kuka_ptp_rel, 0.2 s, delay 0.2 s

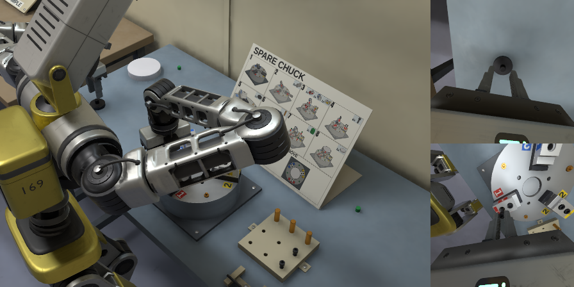R joints 110 30 -99 138 -78 78 -159, 245 -77 172, 0 -1 -100, 100 -9 0, 10. L joints 100 104 -115 119 -100 78 -154, 272 455 58, 0 0 -100, 16 -99 0, 34. Torso joints 414. Base. Camera -145 -853 1032, 41 61 -68, 82 -57 -1

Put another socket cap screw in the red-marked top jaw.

R: PTP_REL {A1 -0.69, A2 -0.11, A3 -0.75, A4 0.18, A5 -1.28, A6 -0.37, A7 0.35}
R: GRIP(0.0)
